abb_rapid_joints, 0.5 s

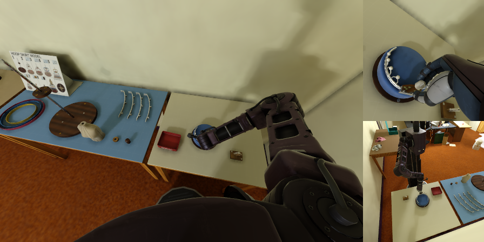R joints 73 41 -130 114 24 -81 145, 396 -204 112, -1 2 -100, 74 -67 -2, 19, tips 12 24 104, 20 55 105, 5 55 105, -9 34 56, -18 33 50. Torso joints 794. Base. Head -10 56. Camera 120 -16 754, 55 -9 -83, -17 -99 0
MoveAbsJ [72.7,40.9,-129.6,113.8,24.2,-80.6,144.8], vmax, fine, tool0;
g_MoveTo 19.0;
Set_thumb [12.2,23.6,104.1];
Set_index [20.1,55.3,105.4];
Set_middle [5.4,55.1,105.4];
Set_ring [-8.6,33.6,55.8];
Set_little [-18.1,33.2,49.9];
Set_torso [794.5];
Set_base [0.0,0.0,0.0];
Set_head [-9.9,55.9];

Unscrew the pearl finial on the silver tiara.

MoveAbsJ [79.2,32.2,-137.0,110.0,40.0,-81.3,161.8], vmax, fine, tool0;
g_MoveTo 18.7;
Set_thumb [12.4,23.8,104.1];
Set_index [20.1,54.5,105.4];
Set_middle [5.4,55.2,105.5];
Set_little [-17.9,33.2,50.1];
Set_base [0.0,0.1,0.0];
Set_head [-9.9,55.8];
